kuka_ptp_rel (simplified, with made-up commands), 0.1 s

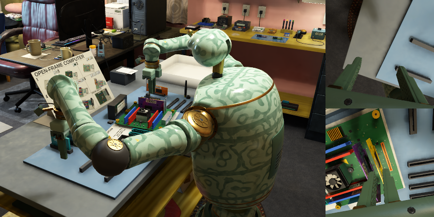R joints 130 44 -107 103 -106 106 -161, 508 -218 960, 0 -1 -100, 6 -100 1, 12. L joints 134 76 -99 106 -128 135 -10, 442 421 1003, 0 0 -100, 17 -99 0, 63. Torso joints 197. Base. Camera -240 1085 1595, 42 -80 -44, -88 -47 2

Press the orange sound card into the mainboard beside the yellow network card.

R: PTP_REL {A1 0.01, A2 0.26, A3 0.16, A4 -0.81, A5 -0.56, A6 1.11, A7 6.99}
L: PTP_REL {A1 -0.03, A2 -0.02, A3 -0.01, A4 -0.05, A5 0.01, A6 -0.03, A7 -0.01}
